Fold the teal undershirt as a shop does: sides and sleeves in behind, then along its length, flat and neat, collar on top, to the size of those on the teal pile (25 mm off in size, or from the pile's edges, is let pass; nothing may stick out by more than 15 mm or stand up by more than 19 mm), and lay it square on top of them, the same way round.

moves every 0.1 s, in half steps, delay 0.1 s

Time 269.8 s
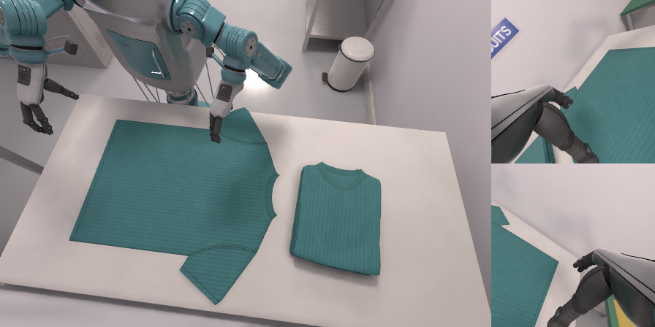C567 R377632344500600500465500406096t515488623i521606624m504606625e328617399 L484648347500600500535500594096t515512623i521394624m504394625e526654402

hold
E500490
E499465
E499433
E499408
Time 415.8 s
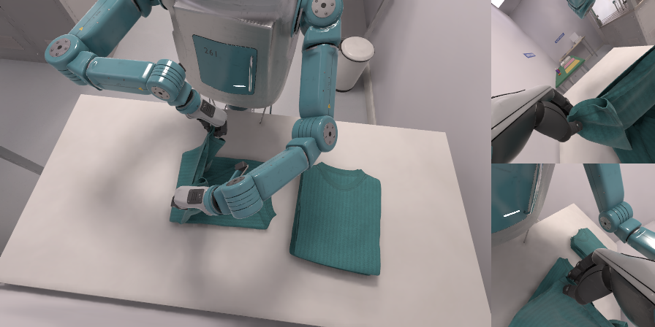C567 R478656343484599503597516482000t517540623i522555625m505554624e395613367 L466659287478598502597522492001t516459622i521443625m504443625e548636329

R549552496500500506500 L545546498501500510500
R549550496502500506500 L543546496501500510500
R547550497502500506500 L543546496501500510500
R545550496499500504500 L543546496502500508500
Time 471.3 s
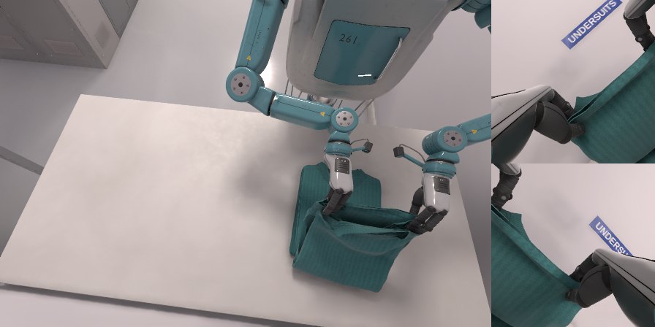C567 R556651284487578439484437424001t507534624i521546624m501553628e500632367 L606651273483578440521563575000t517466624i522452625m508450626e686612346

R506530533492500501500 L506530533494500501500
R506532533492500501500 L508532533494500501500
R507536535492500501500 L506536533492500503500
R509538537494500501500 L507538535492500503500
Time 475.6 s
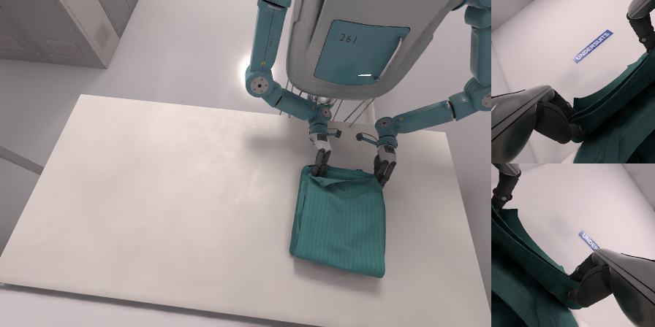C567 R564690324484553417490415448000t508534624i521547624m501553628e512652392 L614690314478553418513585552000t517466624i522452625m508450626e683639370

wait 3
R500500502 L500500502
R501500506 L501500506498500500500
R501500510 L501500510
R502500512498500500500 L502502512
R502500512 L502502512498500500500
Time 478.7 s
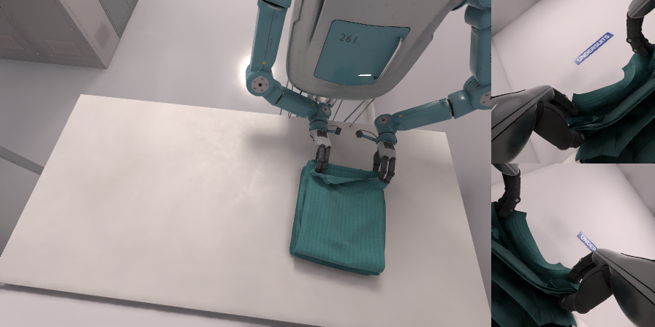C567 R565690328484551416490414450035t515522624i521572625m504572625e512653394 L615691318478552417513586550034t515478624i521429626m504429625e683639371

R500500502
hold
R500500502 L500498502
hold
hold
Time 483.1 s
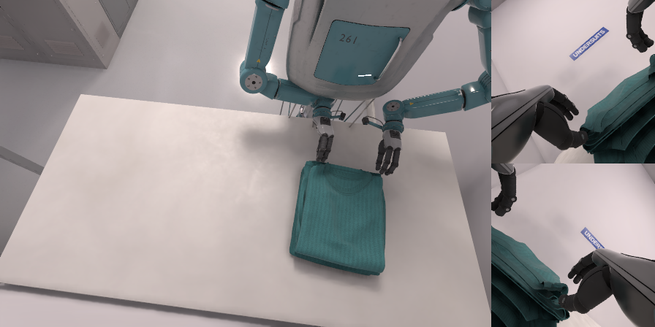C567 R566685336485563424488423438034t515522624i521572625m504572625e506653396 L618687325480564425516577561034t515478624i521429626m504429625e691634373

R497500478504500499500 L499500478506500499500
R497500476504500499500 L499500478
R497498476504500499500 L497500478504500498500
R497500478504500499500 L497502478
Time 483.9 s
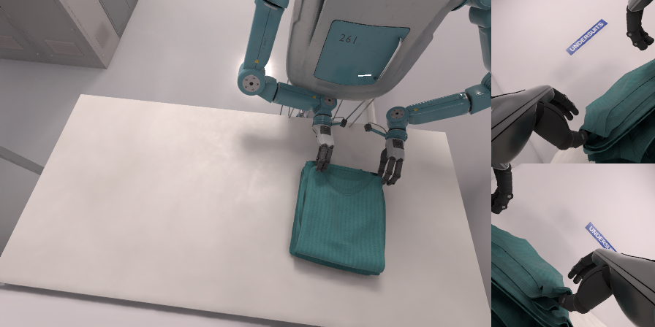C567 R565686327485567427487426434034t515522624i521572625m504572625e506651393 L618687317481567428517574565034t515478624i521429626m504429625e691632370

R498502488 L498500488
L499502494
hold
R500500500
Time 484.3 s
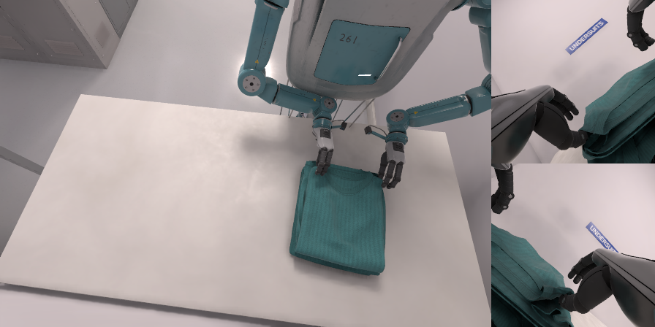C567 R564686325485567427487426434034t515522624i521572625m504572625e506651392 L617688315481567428517574565034t515478624i521429626m504429625e690632368

hold
Rt500502500i500497500m500498500 Lt500498500i500504500m500503500
R500500498t500505500i500495500m500495500 L500500498t500496500i500506500m500505500
R499500496 L499502496t500496500i500506500m500505500
R499500496t500504500i500495500m500495500 Lt500496500i500506500m500505500
R499500496t500504500i500495500m500495500 L499500496t500496500i500506500m500505500
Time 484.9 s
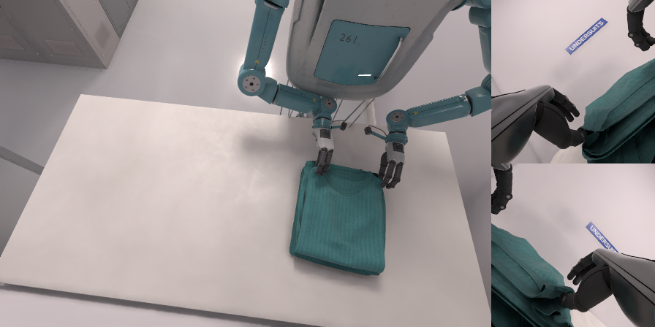C567 R564686324485567427487426434026t515526624i521567625m504567625e506651392 L617688314481567428517574565025t516474624i521435626m504434625e690632368

Rt500504500i500495500m500495500 L498500496t500496500i500506500m500505500
R500500498t500504500i500495500m500495500 Lt499496500i500506500m500505500
Rt500504500i500495500m500495500 Lt499496500i500506500m500505500
Rt500504500i500495500m500495500 Lt500496500i500507500m500505500
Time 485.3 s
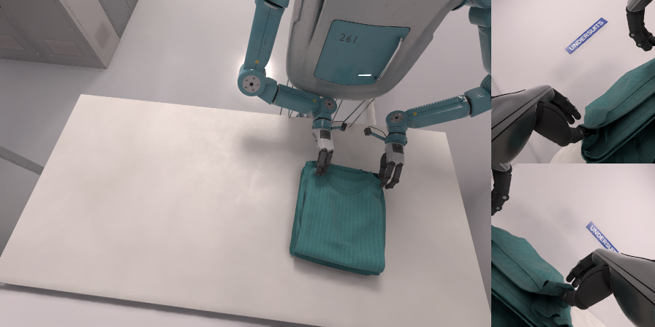C567 R564686324485567427487426434015t515531624i521561625m504561625e506651392 L617688314481567428517574565014t515470624i521442626m504440626e690632368

Rt500504500i500495500m500495500 L500502500t500496500i500507499m500505500
Rt500504500i500495500m500495500 Lt500496500i500507499m500506500
R500502500t500504500i500494500m500495500 Lt500496500i500506499m500506500
Rt500505500i500494500m500495500 Lt500495500m500506500
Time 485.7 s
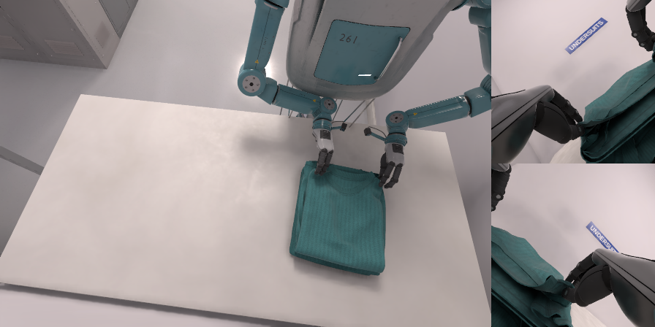C567 R564686324485567427487426434005t515535624i521555626m504555625e506651391 L617688314481567428517574565002t515465624i522450626m504446626e689632368

Rt500505500i500494499m500495500 Lt500495500m500506500
R500502500t500505500i500494498m500494500 L500502500t500493500
Rt500507499 Lt500495499i499503499m500502499
R500502500t500508497i499494498m501497498 Lt501488496i499507497m500505497
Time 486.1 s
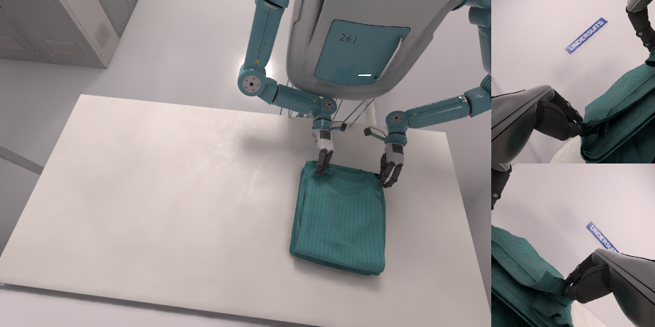C567 R564686324485567427487426434000t515536626i521552626m504550627e506651392 L617688314481567428517574565000t515464626i522450626m504451627e689632368

R500502500t501514496i499490497m501496497 Lt502483494i498511495m501507496
R500504500t501518493i499487495m501494496 L500502500t502482494i498512495
Rt501518494m500494497
hold
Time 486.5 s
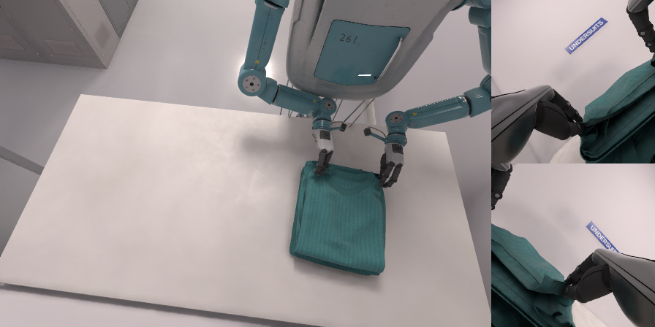C567 R564687324485567427487426434000t515536626i523549625m504550626e506651392 L617689314481567428517574565000t515464625i521450625m504452626e689633368

hold
hold
R498498502 L500498502
R498496502 L500494502
R497494504e495498495 L502492504
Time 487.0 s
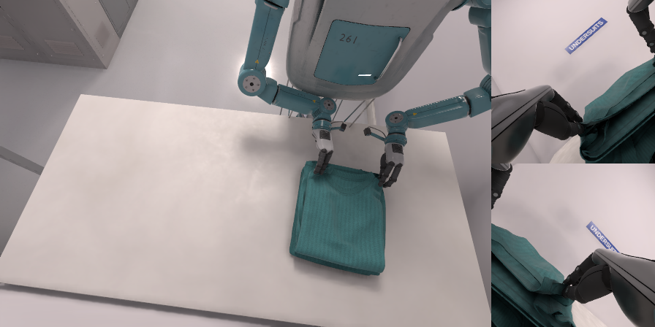C567 R564687324485567427487426434000t515535626i523548625m503550626e506651392 L617688314481567428517574565000t515464625i521451625m505452626e690632368

R497492504 L502492504
R495494507 L501494506
R493498507 L501496506
R493500509 L501498508
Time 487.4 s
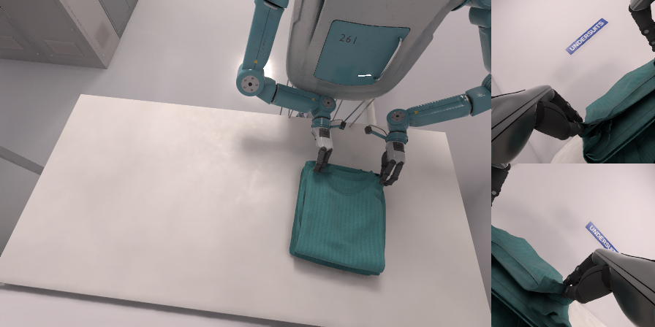C567 R563686326486567427487426434000t515535626i523548625m503550626e504650392 L617687315481567428517574565000t515464625i521451625m505452626e691632369

R495500511 L501500510
R498500512 L502500512
R498502512 L502500512
R496502513 L502500512
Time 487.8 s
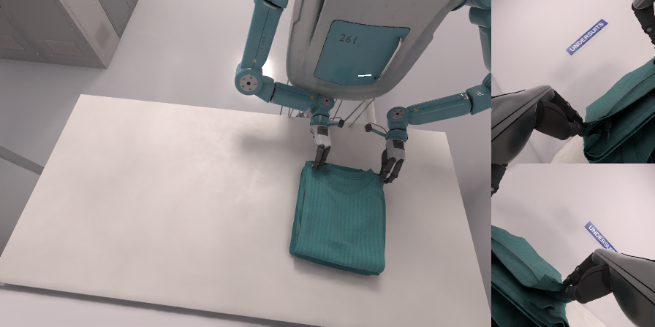C567 R562686328485567427487426434000t515535626i523548625m503550626e503651393 L618687317481567428517574565000t515464625i521451625m505452626e691632370

R495502511 L502502512
R497504510 L501502510
R499504510 L503502510
R499504510 L503502510
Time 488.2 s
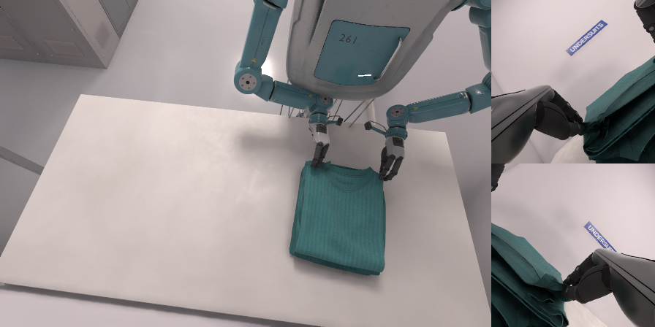C567 R562686330486567427487426434000t515535626i523548625m503550626e503651394 L618687319481567428517574565000t515464625i521451625m505452626e691632370

R499504508 L501502508
R499502504
hold
hold
hold
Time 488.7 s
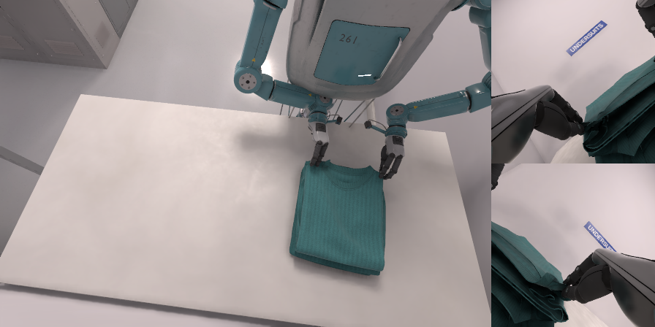C567 R561687331485567427487426434000t515535626i523548625m503550626e503651395 L618687321481567428517574565000t515464625i521451625m505452626e692632371

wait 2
R498500502 L502500504
R497500506 L505500507
R495502511 L507500511
R494502513 L507502511
R495502511 L505504509
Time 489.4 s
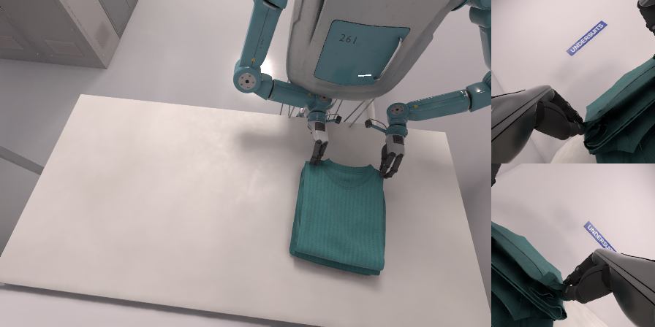C567 R561687333485567427487426434000t515535626i523548625m503550626e502651396 L619687322481567428517574565000t515464625i521451625m504452626e693632372

R497502508498500500500 L505504507498500500500
R497504506496500501500 L505504505496500501500
R499506504492500501500 L502504504494500503500
R501506504492500501500 L501504504492500503500
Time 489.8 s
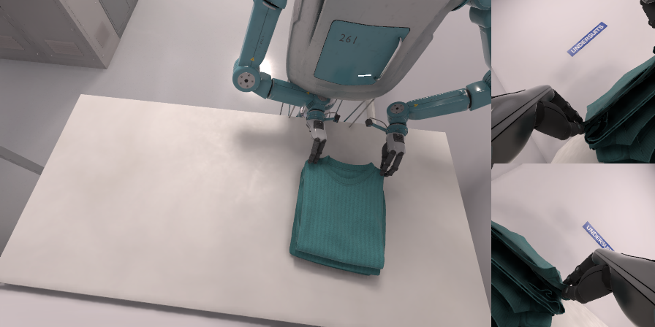C567 R560687334485565426487424436000t515535626i523548625m503550626e502652397 L620688324481565427517576563000t515464625i521451625m505452626e692633373

R502504504492500501500 L500506502492500501500
R500504502492500501500 L500506502492500501500
R500504500494500503500 L500506502492500501500
R500504500496500501500
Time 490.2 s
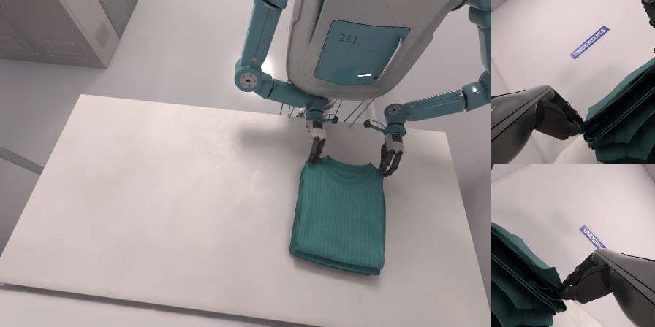C567 R560688335485561422488421440000t515535626i523548625m503550626e503652398 L620689324480561423516579559000t515464625i521451625m505452626e691635374

R498504500496500501500 L500502500496500502500
hold
R500500500
hold
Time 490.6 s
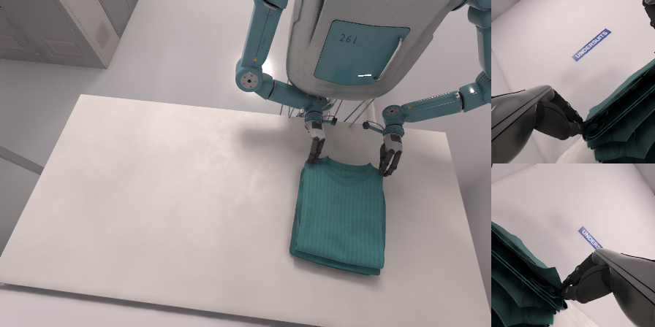C567 R560689335485559421489419442000t515535626i523548625m503550626e504652398 L620689324479559422515581557000t515464625i521451625m505452626e690635374

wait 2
R500498500i497491497m501494497
Rt501512496i498498499m501500498 Lt501489496i500504498m500500498
R500498502t501499498i499510501m500512500 L500498500t501502498i500490501m499489499
R500498502t500489499i499518500m500514500 L500496502t500511499i500486500m500484500
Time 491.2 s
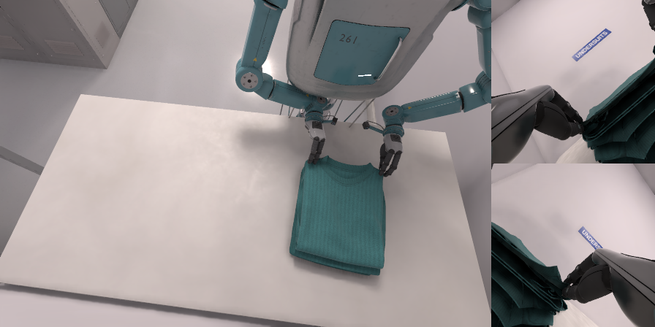C567 R560689335485559421489419442000t515537625i522550626m504551625e504652398 L620689324479559422515581557000t515463625i521450626m504450625e690635374

R500496502t500486500i499519500m500517500 Lt500514500i499483501m500481501
L500498502i500486499m500488500
R500498502t500495500i500505500m500506500e501498494 L500498502t500504500i500493499
R500498502m500501500 L500496502
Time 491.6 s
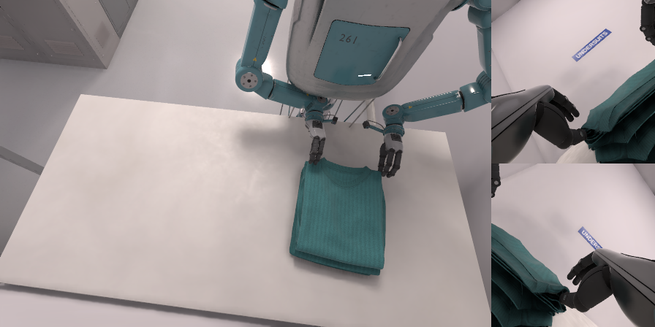C567 R560688335484559421489419442030t515524624i521570626m504570625e503652397 L620689324479559422515581557030t515476624i521431625m504431625e690635374

R500496502 L500496502
R498496502 L500496502
R501496504 L501496504
R501496504 Le501496494
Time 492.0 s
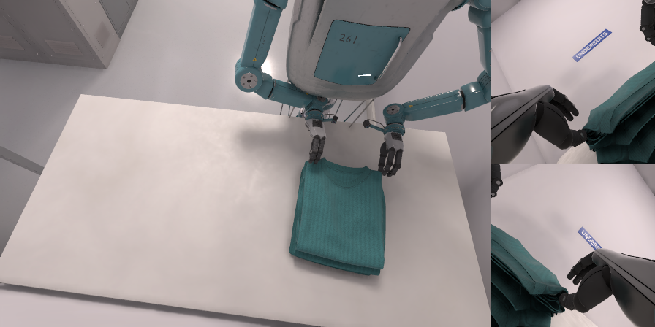C567 R560687336485559421489419442030t515524624i521570626m504569625e503652397 L620688325479559422515581557030t515476624i521431625m504431625e691635374

R501498504 L502498504
R501500504 L502498504
R501500506 L503500506
R501500508 L501500508
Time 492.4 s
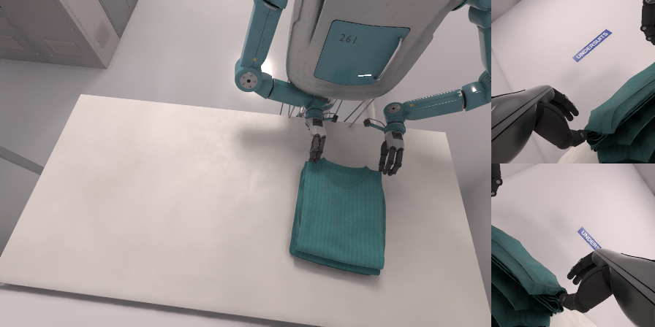C567 R560687337485559421489419442030t515524624i521570626m504569625e503652398 L621687326479559422515581557030t515476624i521431625m504431625e691634374

R499500508 L501500510
R499500508 L504500512
R499500510 L504502512
R500500512 L504502514
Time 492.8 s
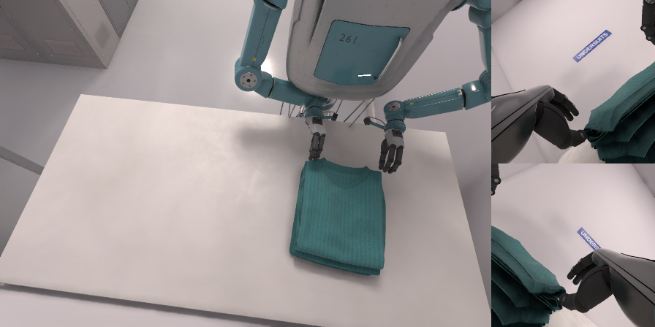C567 R560687339485559421489419442030t515524624i521570626m504569625e503652399 L622687328479559422515581557030t515476624i521431625m504431625e692634375

R500502512 L502500514
R500502514 L504500516
R500502514 L504502518
R500502514 L504502516
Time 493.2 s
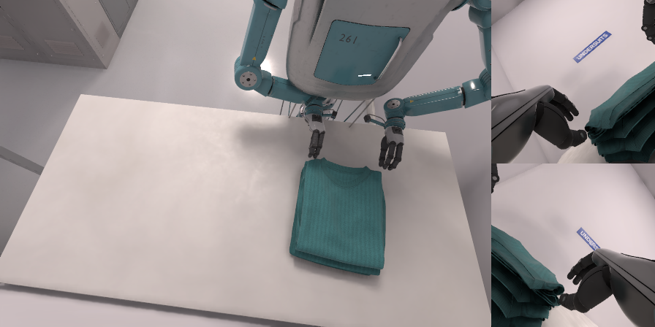C567 R560687341485559421489419442030t515524624i521570626m504569625e502653400 L622688331479559422515581557030t515476624i521431625m504431625e692634376

L503502510
R501500504
hold
hold
R499492496 L500490498504500498500
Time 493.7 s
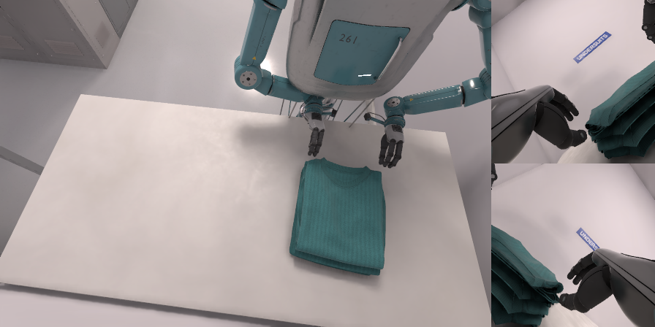C567 R560687343484559421489419442030t515524624i521570626m504569625e502653401 L623688333479559422515581557030t515476624i521431625m504431625e693635377

R497486494 L499478496506500497500
R497480490500498500500 L499468492508498499500
R497478490502498500500 L499466490510498499500
R496476488502498500500 L498470486512500496500
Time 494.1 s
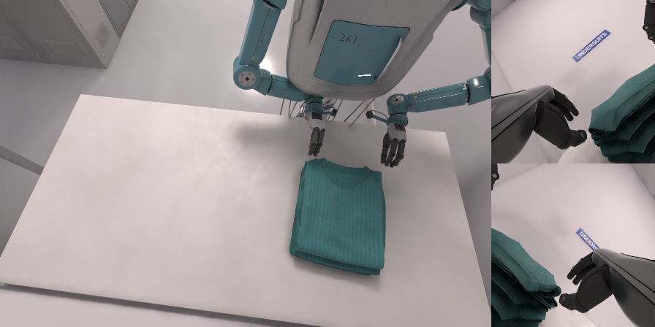C567 R560684341485559421489419442030t515524624i521570626m504569625e500652400 L623683332480563425515578561030t515476624i521431625m504431625e696631376

R496476486502496500500e484490484 L498474484514500496500
R496480482504496499500e484488482 L495478478516498496500
R493488481508498499500e486490486 L494480471516498496500
R495490478512498498500 L493482461516500496500
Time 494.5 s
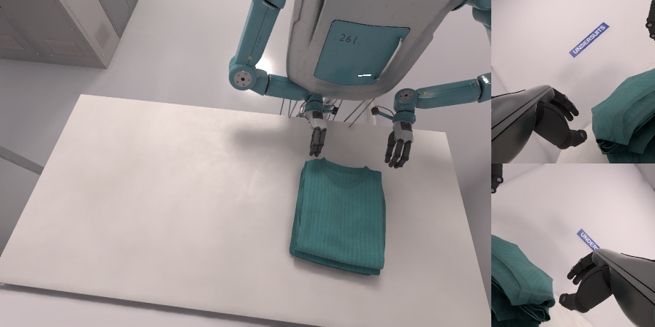C567 R559680338487562422490421439030t515524624i521570626m504569625e497650397 L622678328483571431517571569030t515476624i521431625m504431625e698626374

R495490474516498498500 L490482453518500498500e502476469
R494492472518498498500 L489482445520500497500
R492492469518498498500 L486484437520500495500
R494492467520496497500 L483486432519500493500
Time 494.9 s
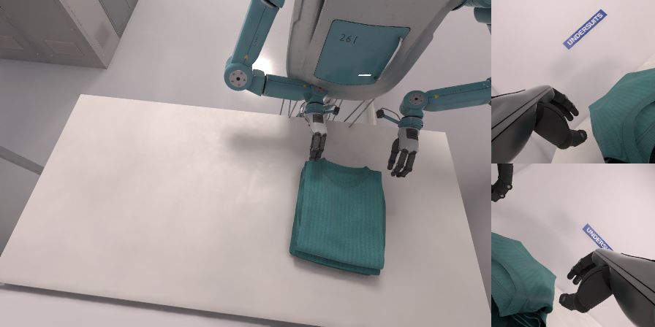C567 R558678333489571430490429430030t515524624i521570626m504569625e494647394 L620675318485580442519560578030t515476624i521431625m504431625e698621367

R494494467520496497500 L483486428522500495500
R494494469520498497500 L482488424524498495500e479478450
R494494472522498497500 L482490424522498495500e475478447
R497496476522498497500 L480494426522500495500
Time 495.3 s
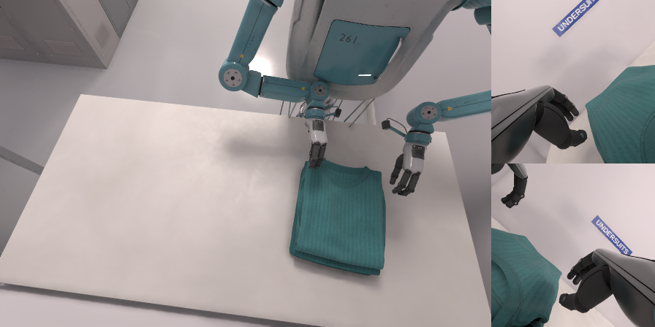C567 R556677327492580441490441420030t515524624i521570626m504569625e491644390 L616673302489588455520547586030t515476624i521431625m504431625e694617357

R497496480522498497500 L481496428522500495500
R500496486522500497500e495486478 L483498432522498495500
R501498492524500497500 L484502436520498495500
R503502496526502497500 L484506438518500496500
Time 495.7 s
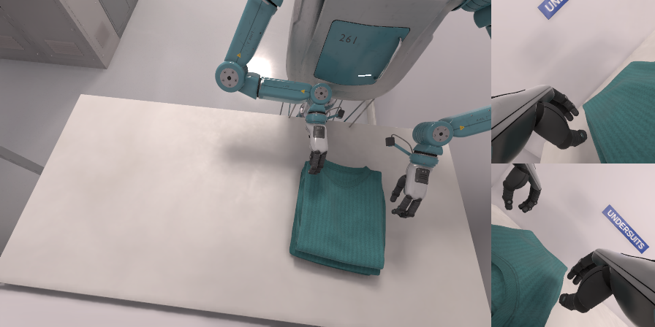C567 R556677323495589455489455411030t515524624i521570626m504569625e490641386 L612672288493595469521532592030t515476624i521431625m504431625e686614348

R504504498526504497500 L484510438518500498500
R504506498526504497500 L486512439518498498500e457482461
R504508499526504497500 L487512443518498496500
R502508502524504497500 L485514445516500496500
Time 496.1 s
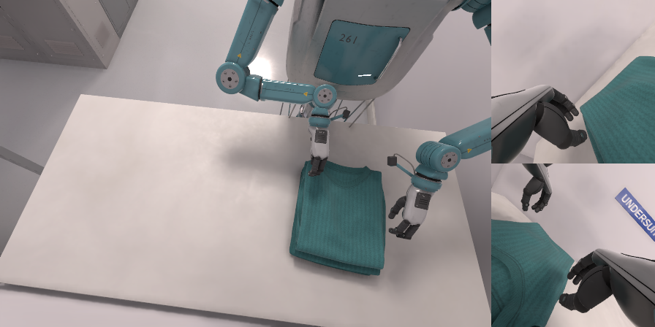C567 R557678324497596473486473405030t515524624i521570626m504569625e492641383 L608675275496598482521519596030t515476624i521431625m504431625e677611339

R502508502522504497500 L485516449514500496500
R504510503520504497500 L488516453512500496500
R504510503518504498500 L488516457512500498500
R505510505516504498500 L489514463510498499500
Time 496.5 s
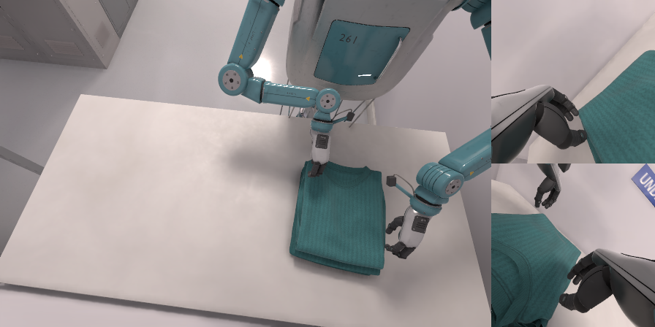C567 R558680325498599487483487402030t515524624i521570626m504569625e494641381 L605678266498600491522509597030t515476624i521431625m504431625e668610335

R505508505514502498500 L490514467508498497500
R505506505512502498500 L492512471508500497500
R503506506510502499500e503496492 L493510477506500499500
L496506486
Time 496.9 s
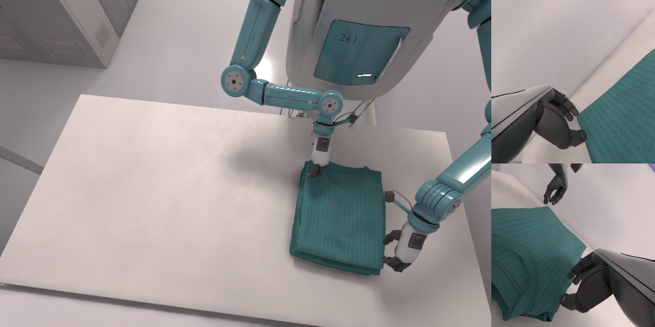C567 R559682326500600499481499402030t515524624i521570626m504569625e496641380 L603681258500600499521501598030t515476624i521431625m504431625e656610332

hold
hold
hold
hold
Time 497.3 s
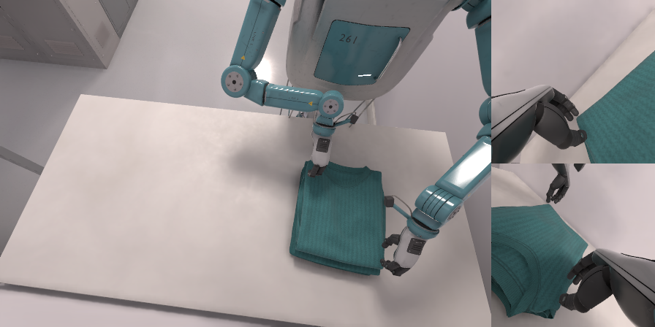C567 R559683327500600500481500402030t515524624i521570626m504569625e496641380 L603682257500600500521500598030t515476624i521431625m504431625e656610332

R500504500 L500504500
R502508500 L500508500
R502512500 L500512500
R504514498 L500516500
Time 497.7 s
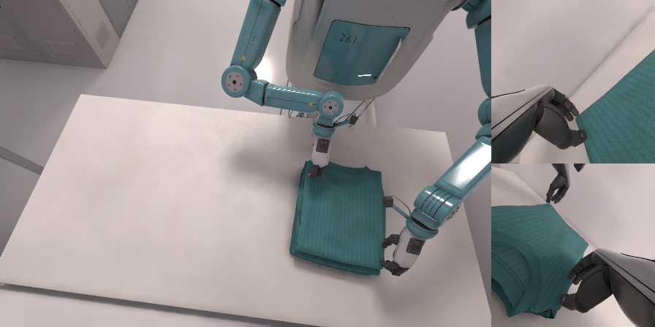C567 R559684327500600500481500402030t515524624i521570626m504569625e496641380 L603684257500600500521500598030t515476624i521431625m504431625e655611332

R504518498 L500518500
R504520499 L498520500
R502520500 L500522500
R500520500 L500522498
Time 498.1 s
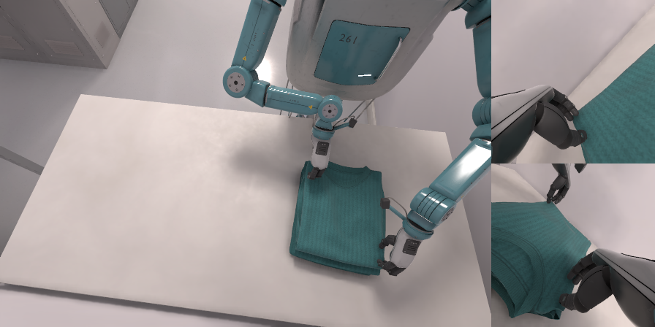C567 R560688326500600500481500402030t515524624i521570626m504569625e497642381 L603688258500600500521500598030t515476624i521431625m504431625e653613333

R500520500 L499522496
R500520502 L498520498
R498518502 L500518498
R498516502 L501516496
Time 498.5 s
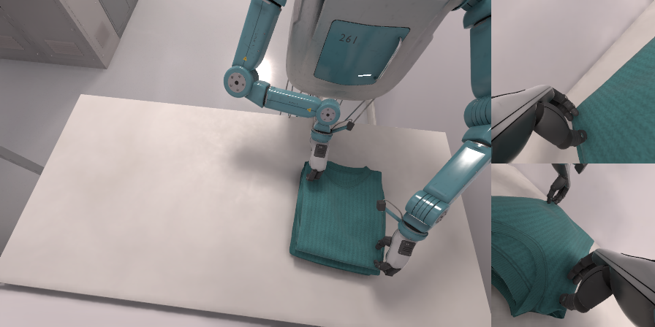C567 R560692327500600500481500402030t515524624i521570626m504569625e497643382 L603692257500600500521500598030t515476624i521431625m504431625e651615333

R498514500 L499514496
R498512500 L499512496
Rt500501500 Li500499501
Rm500501500
